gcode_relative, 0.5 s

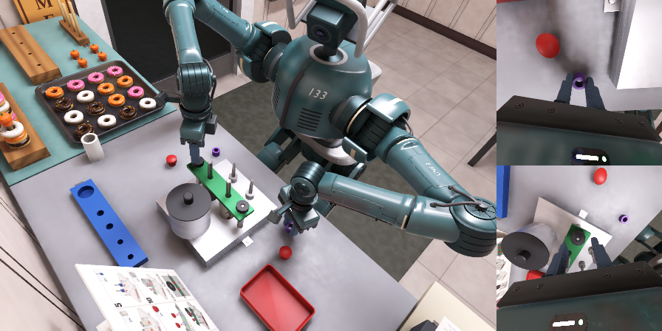R 420 -40 169, 0 0 -100, -74 -67 0, 44. L 309 216 27, -1 0 -100, -26 -97 1, 24. Base. Camera 716 426 771, -46 -45 -76, -76 64 8

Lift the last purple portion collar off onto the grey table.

T1 G91 G1 X1.2 Y0.4 Z-8.0 A-0.1 B0.2 C-0.8 S43.8
T2 G91 G1 X-0.5 Y0.3 Z-9.2 A0.1 B-0.2 C0.0 S0.4
